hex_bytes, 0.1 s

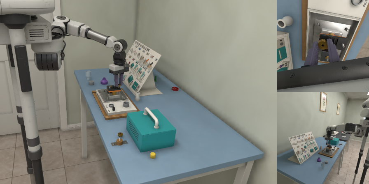R -78 538 1299, 0 100 0, -72 0 -69, 22. Base. Camera 1490, 3 41 91, 100 -7 0

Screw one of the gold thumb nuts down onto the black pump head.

8008008187FF800856FFB800800800
